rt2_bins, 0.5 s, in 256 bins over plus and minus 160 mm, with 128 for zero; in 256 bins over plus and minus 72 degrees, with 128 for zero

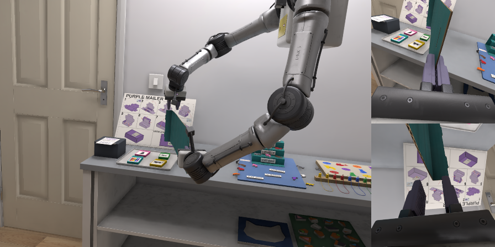R 523 -232 1024, 17 -46 -87, 94 35 0, 30. L 381 173 920, 33 -94 1, -94 -33 0, 1. Base. Camera 232 1318 1250, 14 -97 -19, -99 -16 7

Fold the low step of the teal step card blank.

0 128 129 117 128 128 129 254 128 128 128 128 128 128 255 128 128 128
